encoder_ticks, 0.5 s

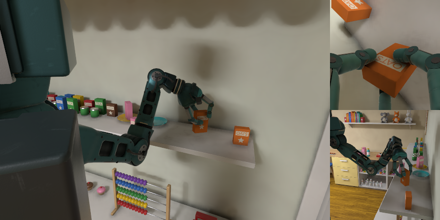R joints 50 51 99 -62 -94 -134, 314 -523 103, -7 -58 -81, 58 64 -51, 32, tips 0 -23 150, 19 11 150, -25 14 152. Torso joints 770. Camera -258 -117 353, 88 -37 -31, -38 -92 2
2614,2628,3170,1347,982,520,32,0,-23,150,19,11,150,-25,14,152,770

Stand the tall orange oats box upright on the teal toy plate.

2557,2645,3128,1313,973,551,17,0,-20,149,13,8,148,-14,9,148,770
